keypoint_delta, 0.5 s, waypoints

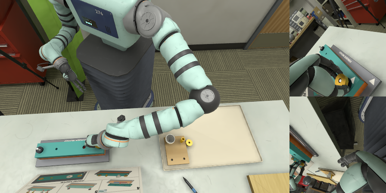R -289 659 431, 56 -25 -79, 42 91 1, 81, tips 13 -10 103, 18 89 104, 3 90 105. L -164 705 181, 1 100 0, 100 -1 -4, 23, tips 13 -22 104, 18 -57 105, 3 -58 105. Base. Camera 792, 3 87 50, 100 -3 0

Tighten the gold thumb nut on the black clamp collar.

R499500499501500501501500502 L500500500469499477529499523t499490498i500507499m500503499 B500500500
